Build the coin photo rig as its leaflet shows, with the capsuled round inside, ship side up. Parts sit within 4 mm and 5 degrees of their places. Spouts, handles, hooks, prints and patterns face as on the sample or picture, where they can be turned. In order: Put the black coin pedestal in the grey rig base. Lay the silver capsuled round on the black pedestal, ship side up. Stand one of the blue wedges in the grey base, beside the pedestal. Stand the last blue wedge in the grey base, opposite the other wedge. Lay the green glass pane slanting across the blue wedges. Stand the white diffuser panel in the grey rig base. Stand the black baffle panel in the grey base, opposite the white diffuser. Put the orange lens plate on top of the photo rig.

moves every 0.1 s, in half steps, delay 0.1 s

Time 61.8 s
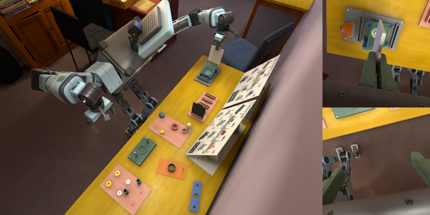C556 R424700365500600500441501419110e358662401 L591715515500600500440500420005e557693577

L516560549
L509570522
L504568504
L500566498
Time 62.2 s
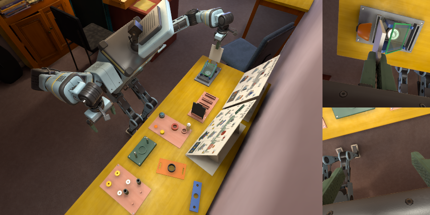C556 R424700366500600500441500419110e358662401 L595726527500600500440500420005e554699586

L498562500
L498548500
L500532500
L500516500
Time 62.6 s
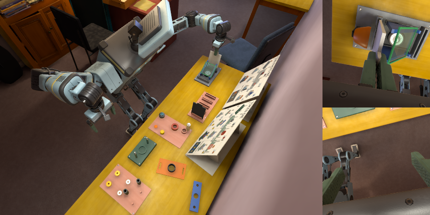C556 R424700366500600500441500419110e358662401 L595739527499600500440500420005e553704589

hold
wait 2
L500502500
L500506500502498500500
L498510500
